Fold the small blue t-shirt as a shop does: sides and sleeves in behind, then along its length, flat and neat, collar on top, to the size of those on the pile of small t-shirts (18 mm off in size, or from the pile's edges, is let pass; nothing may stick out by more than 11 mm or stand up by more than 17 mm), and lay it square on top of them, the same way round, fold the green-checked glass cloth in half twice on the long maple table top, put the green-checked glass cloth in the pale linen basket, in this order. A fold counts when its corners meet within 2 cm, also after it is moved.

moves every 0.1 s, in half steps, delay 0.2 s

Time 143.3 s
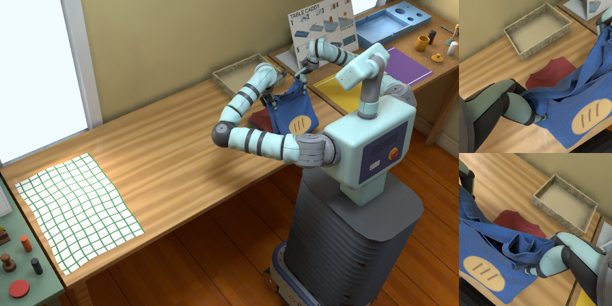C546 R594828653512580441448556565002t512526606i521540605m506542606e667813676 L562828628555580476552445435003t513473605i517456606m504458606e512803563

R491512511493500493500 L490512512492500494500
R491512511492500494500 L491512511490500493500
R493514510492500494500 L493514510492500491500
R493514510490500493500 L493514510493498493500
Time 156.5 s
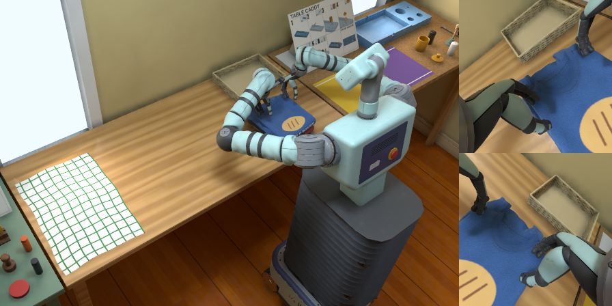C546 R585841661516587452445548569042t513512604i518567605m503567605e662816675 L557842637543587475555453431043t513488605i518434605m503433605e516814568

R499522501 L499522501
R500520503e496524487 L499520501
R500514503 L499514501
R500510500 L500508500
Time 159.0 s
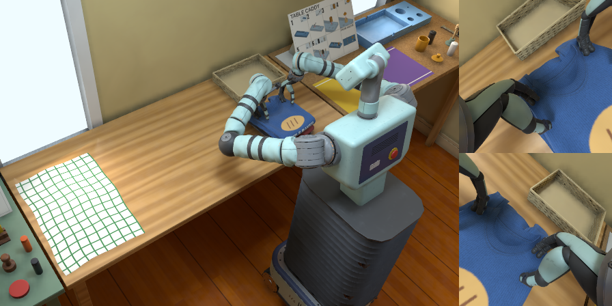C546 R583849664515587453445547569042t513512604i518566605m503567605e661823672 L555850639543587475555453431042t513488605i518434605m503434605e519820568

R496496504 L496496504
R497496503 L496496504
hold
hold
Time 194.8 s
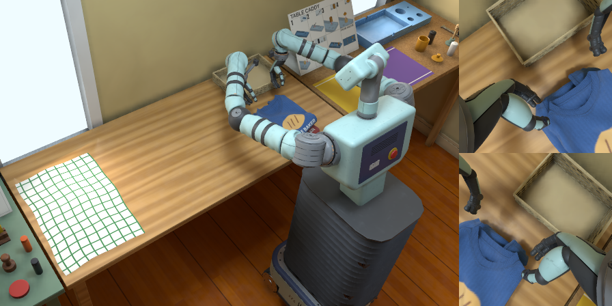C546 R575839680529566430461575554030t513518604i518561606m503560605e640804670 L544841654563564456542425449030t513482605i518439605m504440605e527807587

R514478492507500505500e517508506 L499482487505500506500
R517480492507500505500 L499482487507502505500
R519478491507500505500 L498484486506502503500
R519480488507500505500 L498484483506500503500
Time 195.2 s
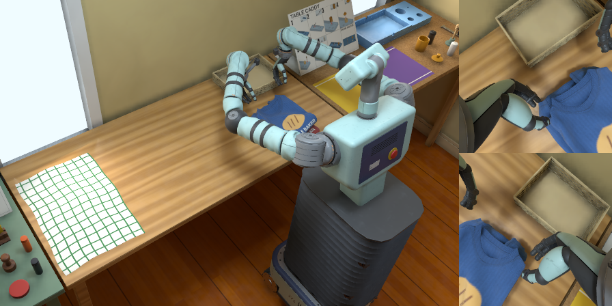C546 R577835679527570434458570558030t513518604i518561606m503560605e645805672 L543837651560569459545429445030t513482605i518439605m504440605e524806583

R520480484507500505500 L502484482507500505500
R523480481505500506500 L502484479505500506500
R523482481505500506500 L504486478504500504500
R522484480507500505500 L505488476504500504500
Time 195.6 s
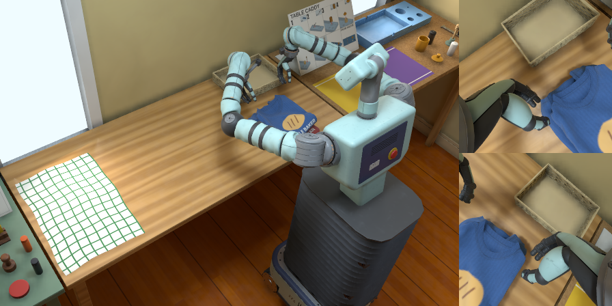C546 R581831676524575438456565562030t513518604i518561606m503560605e651804675 L542835648557573462547433442030t513482605i518439605m504440605e520806579

R522484480506500503500 L507490478504500504500
R519486482504500504500 L505494479506500503500
R515490484503500503500 L504494483
R510492488501500501500 L505494487501500501500
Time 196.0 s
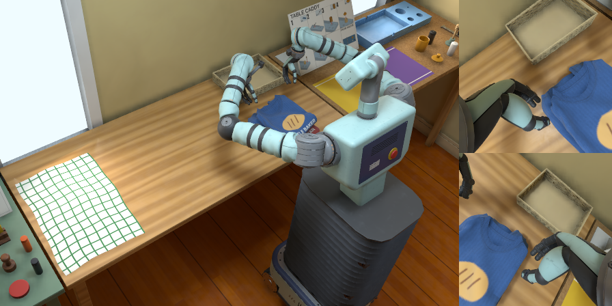C546 R586829672521579442454560565030t513518604i518561606m503560605e658804677 L543833643555576465549437439030t513482605i518439605m504440605e517805574

R506494495
hold
L501498499
hold
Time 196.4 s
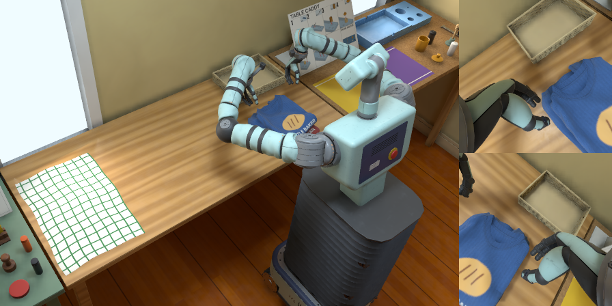C546 R588828671520580443453559566030t513518604i518561606m503560605e661803678 L543833642554577466550439439030t513482605i518439605m504440605e516806571

Lt500502500i500498500m500498501
L500498492503498500500t500507500i500492500m500492501
L499498484507498502500t500512500i500487500m500487500
L498500477513496502500
L497502473517494504500i500494500
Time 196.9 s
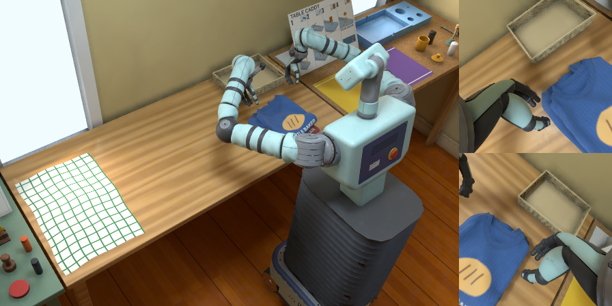C546 R588828671520579443453559565030t513518604i518561606m503560605e661803678 L543833641554577467550439438035t513484605i518437605m504437606e515806570

L497506470520494504500e492538456
L498512469521494505500
R503498497 L500516470522492504500
L501518472522492504500
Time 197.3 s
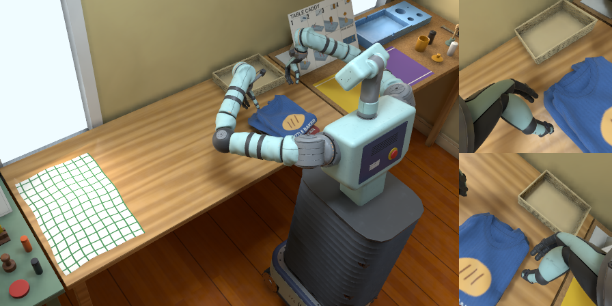C546 R588828671520579443453559565030t513518604i518561606m503560605e661803678 L542834636553582479554448433055t513494605i518426606m504426605e513811561

L504522475522492504500
L504524478524492505500
L505526482524492505500
L505526485522492504500e527562456
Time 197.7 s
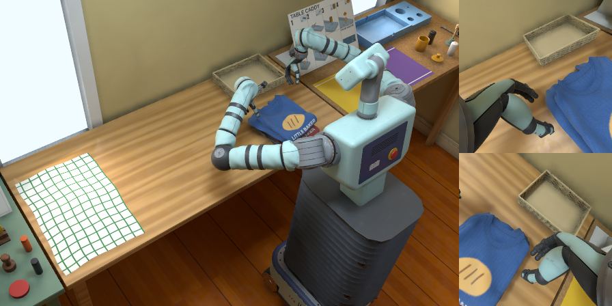C546 R588828671520579443453559566030t513518604i518561606m503560605e661803678 L542839631551586497559462429056t513494605i518426606m504426605e512821549

L506528486522492504500e534564458
L506532489524492505500e536560456
L506534492524494505500e540560458
L506534495524494505500
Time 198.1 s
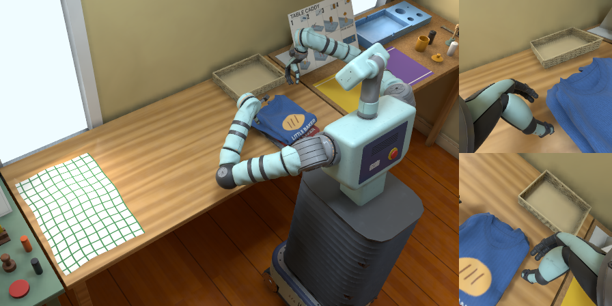C546 R588828671520579443453559566030t513518604i518561606m503560605e661803678 L543846628548586516565477427056t513494605i518426606m504426605e517834538

L509534498521496505500
L511532500517498506500
L511526500514498506500
L510518502510498505500
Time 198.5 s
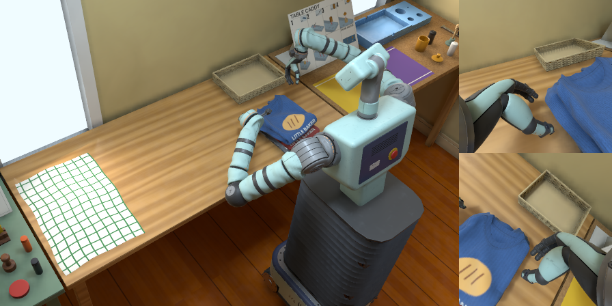C546 R588828671520579443453559566030t513518604i518561606m503560605e661803678 L543854628544583533568493427056t513494605i518426606m504426605e527846528

L506508503
L504500502
L506498503
L508496503
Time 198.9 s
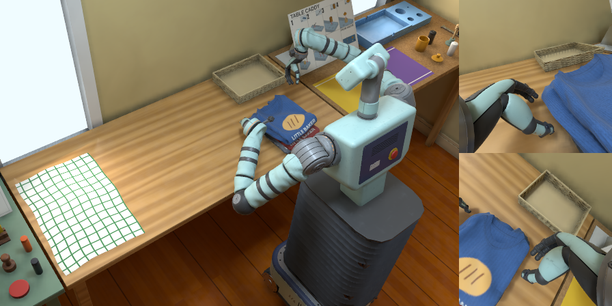C546 R588828671520579443453559566030t513518604i518561606m503560605e661803678 L545858628541582539569500428056t513494605i518426606m504426605e532851525

L510496505
L510496505
L510496505
L511494506
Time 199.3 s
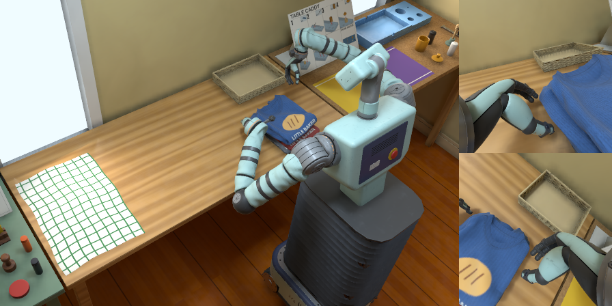C546 R588828671520579443453559566030t513518604i518561606m503560605e661803678 L546858629541582539569500428056t513494605i518426606m504426605e532852527

L511494506
L510496505
L510496505
R501496499 L510494505
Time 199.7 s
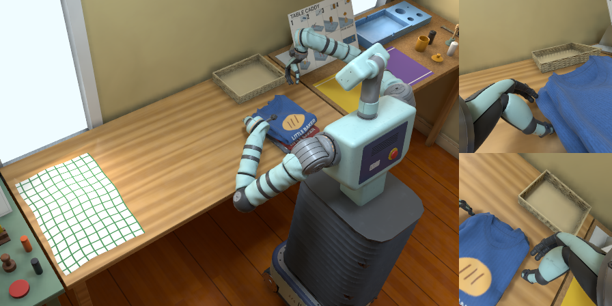C546 R588828671520579443453559566030t513518604i518561606m503560605e661803678 L548858631541582539569500428056t513494605i518426606m504426605e533852529

L510492505
L510490505
L510492505
L510494505
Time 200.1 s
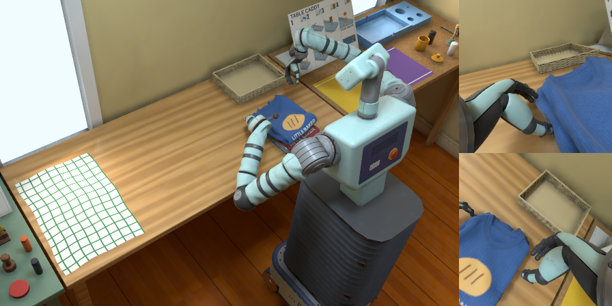C546 R588828671520579443453559566030t513518604i518561606m503560605e661803678 L550857632541582539569500428056t513494605i518426606m504426605e534853531

L510494505
L508494503
L506496503
L506496503t501501499
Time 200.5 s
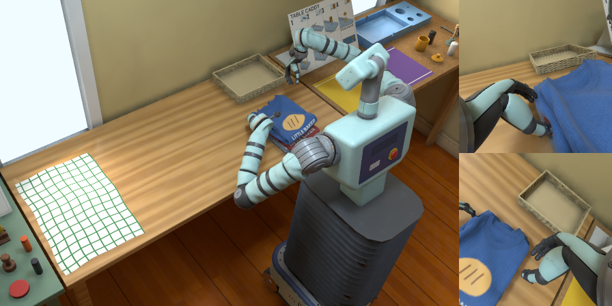C546 R588828671520579443453559566030t513518604i518561606m503560605e661803678 L552856633541582539569500428056t512494605i518426606m504426605e534853533

hold
hold
hold
hold
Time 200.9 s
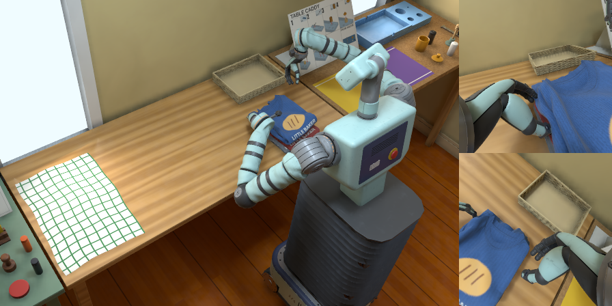C546 R588828671520579443453559566030t513518604i518561606m503560605e661803678 L553856634541582539569500428056t513495604i518426606m504426605e534853534

Lt500500501
L501498499
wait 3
Lt500495500i500503500m500502500
Lt500491500i500505500m500503500
Rt500497500i500503500m500503500 L500496497t500489500i500507500m500504500
R501496499503498503500t500491500i500508500m500509500 L497496494t500490499i500507500m500505500
R501496499506498503500t500486500i500514500m500514500 L492496491m500506500
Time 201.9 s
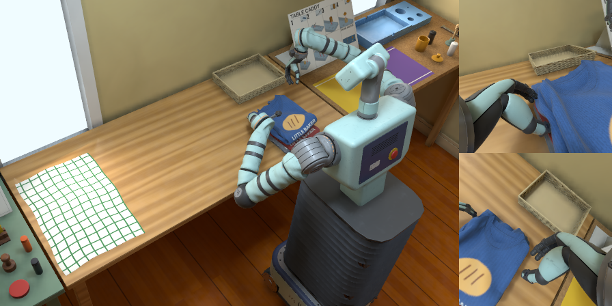C546 R588828671520579443453559566030t513518604i518561606m503560605e661803678 L553856634541582539569500428051t513492605i518429606m504427605e534853534

R502496496507500505500t500485500i500514500m500515500 L486496488t500503500i500500499
R502496496508500506500m500510500 L484494485t500504500i500501500m500504500
R502496496510498507500e500518497 L482492484t500503500m500503500
R502496496511498509500 L484490485
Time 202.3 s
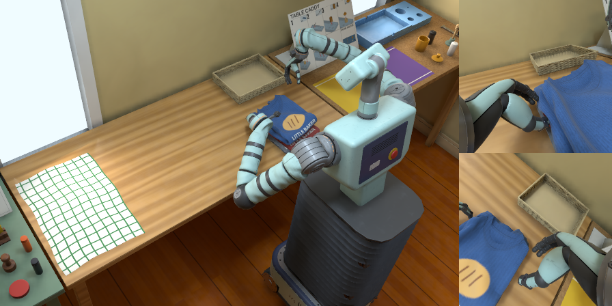C546 R588828671518582445451556567055t513506605i518574606m503573605e662804678 L551856633541582539569500428037t513483604i518435605m504433605e533852532

R500498497511498509500 L489488491499500501500t500503500i500497500m500497500
R500498497511498509500 L496486496497500503500t500506500i500494500m500494500
R500498497512498510500 L500484500494502505500m500494500
R500498497511498512500 L501480501494502508500
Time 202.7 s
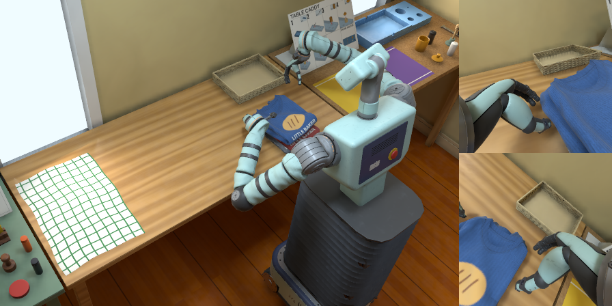C546 R587828670514587452447547571065t512500604i518578606m503578605e663807677 L547854630541583539569500428039t513487604i518435606m504435605e531850529

R500498497511498512500 L500476503494502508500
R501500499509500510500 L500474503493502507500
R500500497509500510500 L500472503493502507500
R500500497511498512500 L498472504495502507500
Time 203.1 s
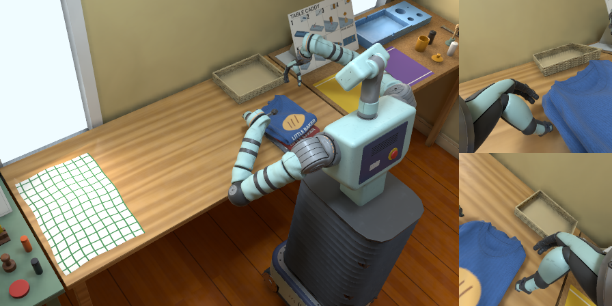C546 R587828670507592461443536573065t512500604i518578606m503578605e665811677 L546851630537586535568500427050t513492604i518430606m504430605e528847533

R500498497511498512500e502528490 L498472504494502505500
R500500497509500510500 L500472506493502507500
R499500499511500509500 L501474507495502510500
R499500499512498510500 L502474509495500510500
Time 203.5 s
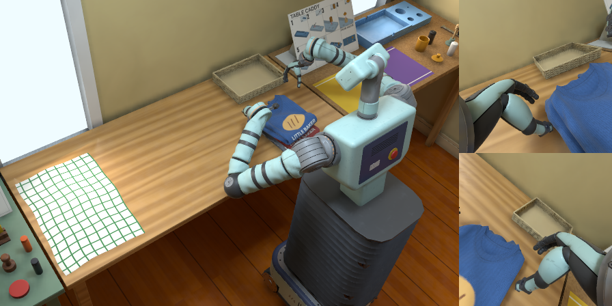C546 R586829670499595468439525575065t512500604i518578606m503578605e666816676 L546846631533589530567500426050t513492604i518429606m504430605e524843539

R500500497509498510500 L504474510495500510500
R500498497508498512500 L507474513497502511500
R499498496509498510500 L511474517497502511500
R499498496509500510500 L513476520497500511500
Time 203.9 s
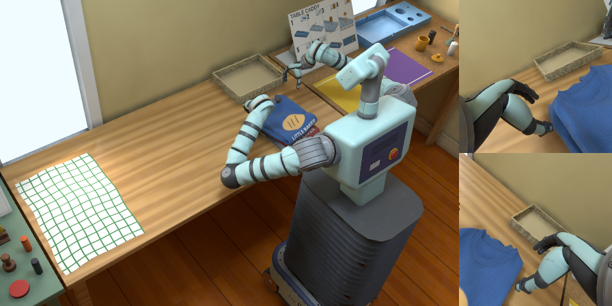C546 R585829671492597476437514577065t512500604i518578606m503578605e668820674 L545841633527593526567502426050t513492604i518429606m504430605e521837545

R500500497509500510500 L512476522498500510500
R499500499509498510500 L512476522498502510500
R500500497508498509500e500526489 L513478520497502508500
R500498497507500507500 L511480517498500507500
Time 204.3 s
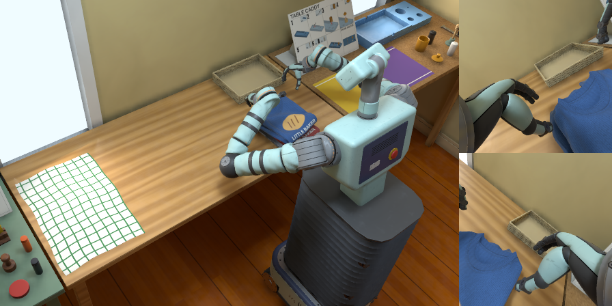C546 R584830671485597483436504577065t512500604i518578606m503578605e669824672 L547836638519595524566506425050t513492604i518429606m504430605e520833554

R499498496505500506500 L508484512498500507500
L505488509
R500498497501500501500
hold
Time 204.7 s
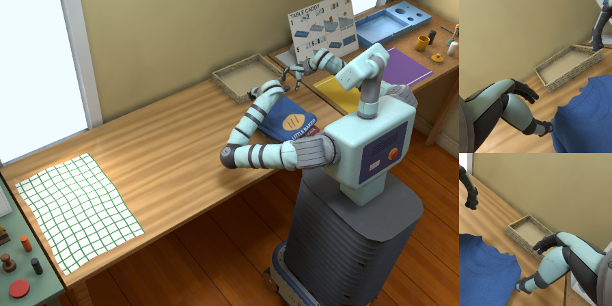C546 R584830671479597488435496576065t512500604i518578606m503578605e670829671 L549832642513597522565508424050t513492604i518429606m504430605e520829562

R501496499 L503496497
hold
hold
B499500500
B491500500
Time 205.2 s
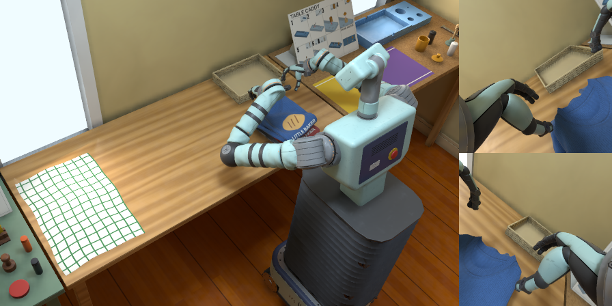C546 R584830670479597488435495576065t512500604i518578606m503578605e670829671 L550832642513597522565509424050t513492604i518429606m504430605e520828563

B476500500
B462500500
B452500501
B446500501
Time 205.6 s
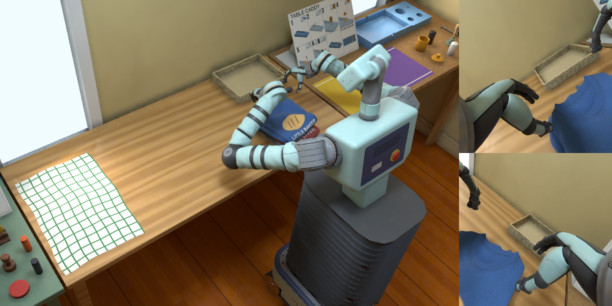C546 R587831666479597487436496576065t512500604i518578606m503578605e673829667 L553833638514597521565508424050t513492604i518429606m504430605e523828559

B445500500
B450500500
B460500500
B473500500
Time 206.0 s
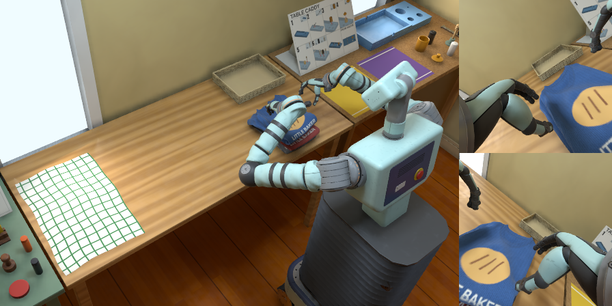C546 R602830645479597489435495576065t512500604i518578606m503578605e686829648 L568831617513597522565509424050t513492604i518429606m504430605e536828540

B488500500
hold
hold
hold
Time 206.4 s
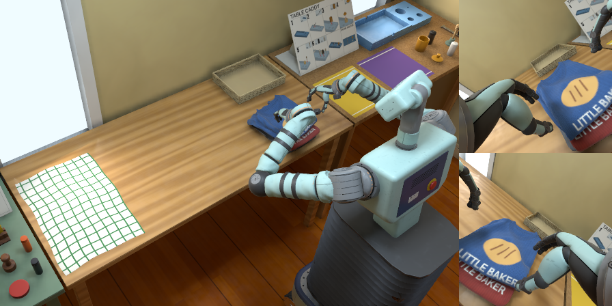C546 R608830637479597488435495576065t512500604i518578606m503578605e693829638 L574831609513597522565509424050t513492604i518429606m504430605e544829530

hold
hold
hold
hold
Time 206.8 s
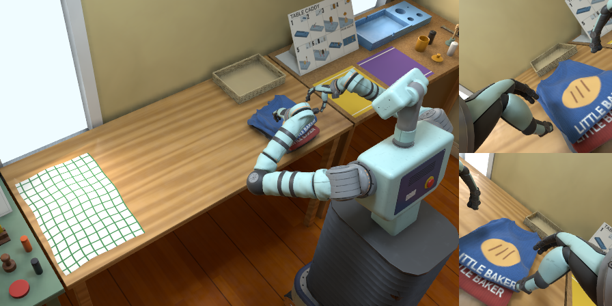C546 R607830638479597488435495576065t512500604i518578606m503578605e693829638 L573832610513597522565509424050t513492604i518429606m504430605e544829530

hold
hold
R503498494501500501500t500502500i500499500m500498500 L504498496501500501500m500499500
R505500493503500503500t500504501m500499500 L509500495503500503500
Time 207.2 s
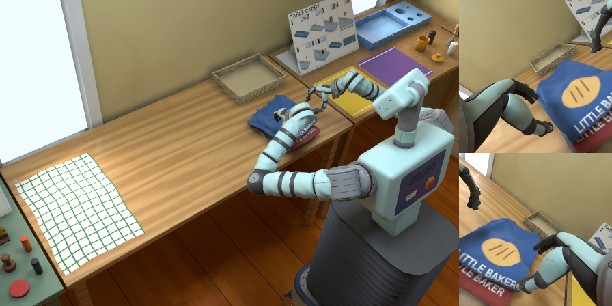C546 R607830638479597488435495576065t512500604i518578606m503578605e693829638 L573832610513597522565508424050t513492604i518429606m504430605e544829530

R506504492506500503500t500509501i500496500m500497500 L512502495504500504500
R505506490506500503500t500501500i500501500m501500500 L514504495505500506500
R506508489507500505500t500503500i500499500m500499500 L519506494507500507500
R508510488508500506500t500496500i500501500m500501500 L521510494507500507500
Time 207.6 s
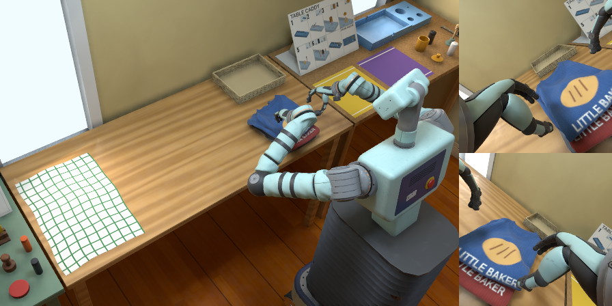C546 R608831637477597491436492576058t513505605i518575606m503576605e694830637 L574833609511596524565512425051t513492604i518429606m504429605e544830530

R508512488508500506500t500497500 L521510494508500509500
R508514488508500506500 L520512492508500509500
R506514486510500507500 L519512494508500509500
R506516486510500507500 L517512495508500509500
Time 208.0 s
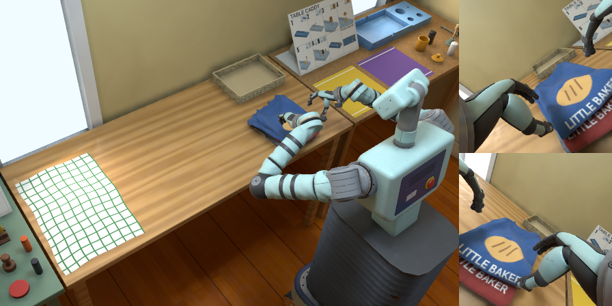C546 R609834635473596497436485575061t512503605i518576606m503577605e697834635 L579835608505595530564520426051t513492604i518429606m504429605e546833529

R506516489508500506500 L517514492510500507500
R506514489508500506500 L516514494510500507500
R506516489510500507500 L514514495508500509500
R505518490510500507500 L514516495508500509500
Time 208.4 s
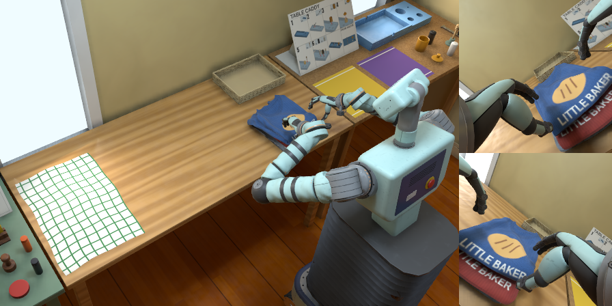C546 R610838633468595503437476574062t512502605i518576606m503577605e700839632 L582839608499593537562529427051t513492604i518429606m504429605e548837528

R503516492508500506500 L512516495508498509500
R505516493508500506500 L509516495508498509500
R503518494510500507500 L507518496508500509500
R503518494510500507500 L507518496508500509500
